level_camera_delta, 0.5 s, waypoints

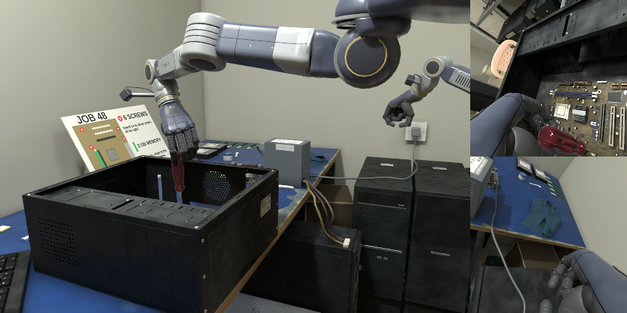R 563 219 1285, 0 100 0, -54 0 84, 8, tips 18 31 106, 18 63 108, 7 43 74, -10 40 66, -22 39 60. L -154 227 936, 11 98 14, -34 -10 94, 22, tips 14 -30 124, 26 -68 125, 4 -65 125, -13 -62 121, -28 -65 109. Base. Camera 411, 0 24 97, 100 2 0

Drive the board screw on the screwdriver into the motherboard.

R500500500500500500501t500500500i499500500m499500500r500500499l500500500 L500501500500500500485t508464484i494526489m501511495r500500500l500499500 B500500500
